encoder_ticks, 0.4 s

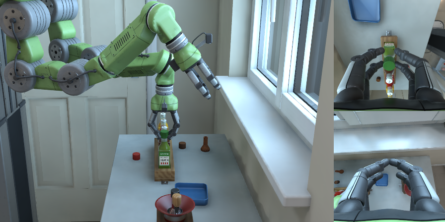R joints 14 -4 83 55 49 -119 119, 629 -300 397, 61 0 -79, 0 -100 0, 0, tips 18 -6 146, 18 7 145, -18 24 146, -18 -24 146. L joints -35 9 65 27 44 -126 79, 494 -94 174, 0 0 -100, -100 1 0, 20, tips 18 18 146, 18 -18 147, -18 -20 147, -18 19 147. Torso joints 775. Base. Camera 504 -1448 719, 0 95 -32, 100 0 1
2211,1998,2988,2674,2603,700,3407,0,18,-6,146,18,7,145,-18,24,146,-18,-24,146,1647,2148,2789,2357,2551,615,2947,20,18,18,146,18,-18,147,-18,-20,147,-18,19,147,775,0,0,2048

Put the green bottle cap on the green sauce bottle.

2211,1999,2987,2673,2602,700,3407,0,18,-4,145,18,5,144,-18,23,146,-18,-24,146,1645,2109,2762,2457,2595,551,2388,20,18,18,146,18,-18,147,-18,10,133,-18,-12,133,775,0,0,2048
